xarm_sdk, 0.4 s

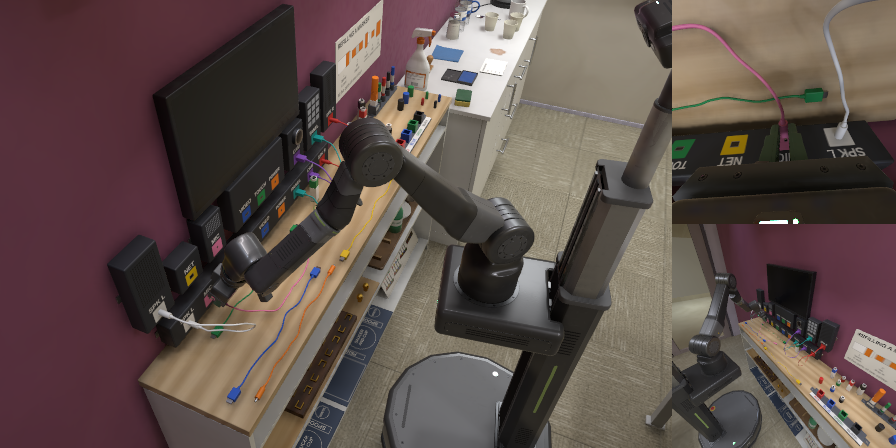R 693 222 67, 43 -8 -90, 19 98 0, 11. Base. Camera 202 1004 1113, 18 -72 -67, -97 -25 0
arm.set_servo_cartesian([693.4, 222.1, 66.7, 179.9, 26.1, 169.2])
arm.set_gripper_position(89)
base.move(0.0, 0.0, 0.0)

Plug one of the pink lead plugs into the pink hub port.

arm.set_servo_cartesian([715.5, 218.1, 67.8, 179.9, 26.1, 169.2])
arm.set_gripper_position(4)
base.move(-0.2, 0.0, 0.1)
